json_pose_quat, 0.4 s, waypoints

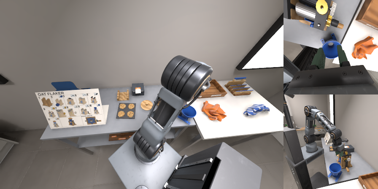R 74 -422 216, 12 -12 -99, -16 -98 10, 36. Base. Head -44 49. Camera -4 112 742, 47 -46 -76, -70 -72 0
{"arm": {"position": [0.074, -0.422, 0.216], "rotation": [0.057, 0.993, -0.078, 0.064], "gripper": 0.036}, "base": [0.000, 0.000, 0.000], "head": [-0.774, 0.859]}

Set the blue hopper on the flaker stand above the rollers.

{"arm": {"position": [0.016, -0.412, 0.205], "rotation": [0.085, 0.919, -0.373, 0.090]}}
